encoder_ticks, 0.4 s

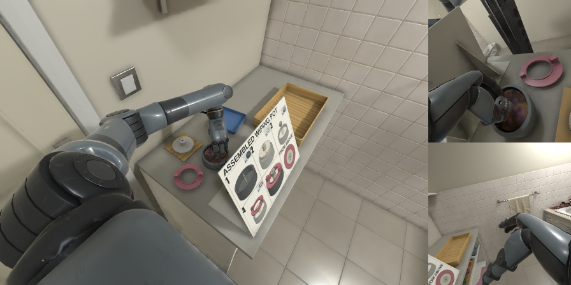R joints -21 49 32 127 -105 49 -135, 485 -295 379, 45 65 -61, 88 -44 18, 96, tips 17 -13 122, 29 106 123, 6 107 125, -18 107 121. L joints 34 53 -35 72 96 -97 -111, 509 347 75, 1 1 -100, 58 82 1, 27, tips 16 -25 124, 25 -68 125, 6 -67 125, -13 -41 66. Torso joints 744. Base. Head 38 49. Camera 112 47 695, 51 40 -76, 61 -79 0
1806,2611,2413,3492,851,2601,507,96,17,-13,122,29,106,123,6,107,125,-18,107,121,2434,2650,1653,2868,3144,945,781,27,16,-25,124,25,-68,125,6,-67,125,-13,-41,66,744,0,0,2048,2478,2610

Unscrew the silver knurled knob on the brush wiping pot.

1806,2610,2413,3490,852,2601,504,96,17,-13,122,29,106,124,6,107,125,-18,107,121,2243,2742,1771,3052,3167,1243,1195,7,20,-56,112,24,-51,119,6,-54,118,-13,-41,61,744,0,0,2048,2478,2610
